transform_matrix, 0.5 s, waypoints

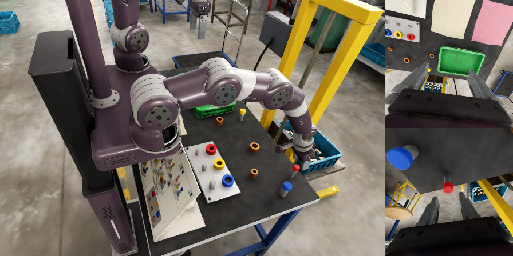R 644 -225 907, 35 -3 -94, 8 100 0, 48. L 358 315 1258, 0 0 -100, 0 100 0, 94. Base. Camera -13 -615 1660, 27 66 -70, 94 -33 5
right matrix: -0.934 0.077 0.350 0.644 0.071 0.997 -0.030 -0.225 -0.351 -0.003 -0.936 0.907; gripper: 0.048
left matrix: -1.000 0.000 -0.002 0.358 0.000 1.000 -0.001 0.315 0.002 -0.001 -1.000 1.258; gripper: 0.094
base: 0.000 0.000 0.000

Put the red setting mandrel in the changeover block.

right matrix: -0.933 0.077 0.351 0.646 0.071 0.997 -0.030 -0.224 -0.352 -0.003 -0.936 0.860
